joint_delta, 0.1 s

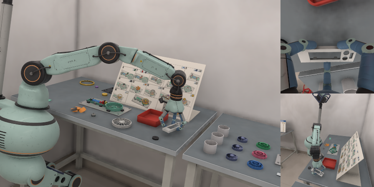R joints 66 59 47 11 70 -25, 252 -625 30, 1 0 -100, 71 -70 0, 52, tips 0 -34 138, 29 15 137, -31 17 138. Torso joints 168. Base. Camera -1092 -1137 646, 84 44 -30, 49 -87 9

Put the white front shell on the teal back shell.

R500500498500503500485t500501500i497501499m505497499 B500500500
